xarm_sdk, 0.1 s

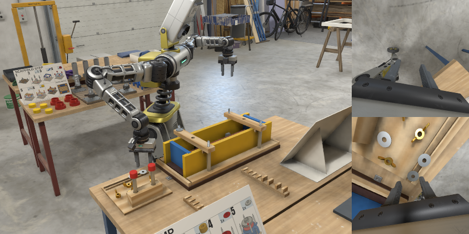R 84 -511 859, 1 0 -100, -98 -18 -1, 47. L 269 399 1031, 0 0 -100, 99 -15 0, 50. Base. Camera 669 -1622 1604, -33 86 -39, 94 34 -5
right.set_servo_cartesian([83.9, -510.9, 859.3, -179.6, 0.2, -79.6])
right.set_gripper_position(360)
left.set_servo_cartesian([268.6, 399.2, 1031.3, 179.8, 0.0, 81.4])
left.set_gripper_position(389)
base.move(0.0, 0.0, 0.0)

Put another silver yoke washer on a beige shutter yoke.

right.set_servo_cartesian([76.1, -515.7, 850.3, -180.0, -0.4, -80.1])
left.set_servo_cartesian([268.5, 399.4, 1030.8, 179.9, 0.0, 81.4])
